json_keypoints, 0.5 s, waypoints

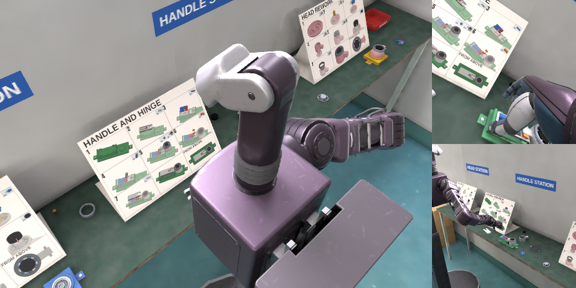R 359 -324 101, 19 19 -96, 98 -12 17, 32, tips 13 8 104, 13 70 105, 5 36 63, -8 34 56, -18 33 50. Base. Camera -137 239 1025, 47 -42 -78, -66 -75 0
{"arm": {"points": [336.2, -347.4, 216.9, 333.0, -321.1, 97.0, 384.3, -327.4, 105.7], "thumb": [12.7, 8.3, 104.4], "index": [12.9, 70.4, 105.3], "middle": [5.2, 36.3, 62.7], "ring": [-8.1, 33.6, 55.8], "little": [-17.8, 32.6, 50.0]}, "base": [0.0, 0.0, 0.000]}

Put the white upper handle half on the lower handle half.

{"arm": {"points": [359.4, -188.5, 196.9, 344.8, -149.2, 81.4, 397.0, -158.7, 83.8], "thumb": [12.8, 7.6, 104.4], "index": [13.0, 70.6, 105.3], "middle": [5.2, 36.3, 62.8], "ring": [-8.1, 33.6, 56.2], "little": [-17.2, 32.6, 49.6]}, "base": [0.0, -0.1, 0.000]}
